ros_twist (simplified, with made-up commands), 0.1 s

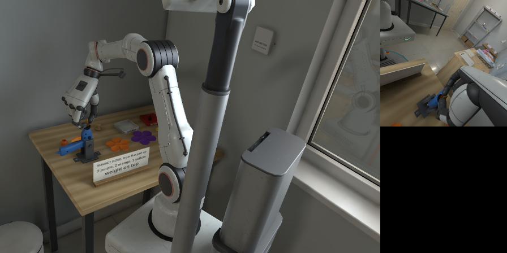R 582 -86 159, 1 -11 -99, -18 98 -11, 1, tips 26 50 154, 26 82 157, 9 64 88, -14 61 79, -31 60 72. Base. Camera -293 641 859, 42 -75 -50, -81 -56 16

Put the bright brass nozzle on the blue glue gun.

twist: {linear: {x: 0.000, y: 0.000, z: 0.000}, angular: {x: 0.00, y: 0.01, z: -0.68}}
gripper: {position: 0.000}
thumb: {thumb_x: 0.000, thumb_y: -0.010, thumb_z: -0.001}
index: {index_x: 0.000, index_y: 0.010, index_z: -0.001}
middle: {middle_x: 0.000, middle_y: 0.000, middle_z: 0.000}
ring: {ring_x: 0.000, ring_y: 0.000, ring_z: 0.000}
little: {little_x: 0.000, little_y: 0.000, little_z: 0.000}
cmd_vel: {linear: {x: 0.000, y: 0.000}, angular: {z: 0.00}}
